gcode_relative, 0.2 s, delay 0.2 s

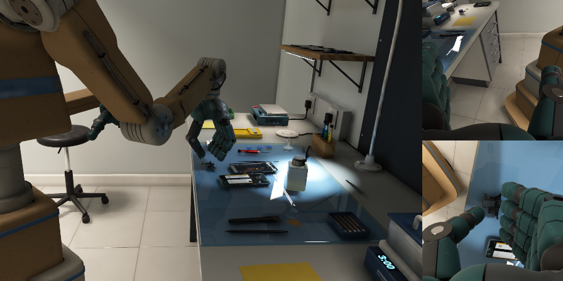R 580 -154 53, 2 0 -100, 88 -47 2, 25, tips 0 -27 181, 43 24 183, 14 24 183, -14 24 183, -43 24 183. L 394 55 118, -46 -85 -26, -86 50 -13, 156, tips 0 97 180, 43 -93 184, 14 -93 184, -14 -93 184, -43 -93 184. Camera -253 -841 459, 73 60 -33, 64 -77 4

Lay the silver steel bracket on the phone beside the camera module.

T1 G91 G1 X-0.4 Y0.2 Z-1.4 A0.1 B0.1 C-0.3 S24.1
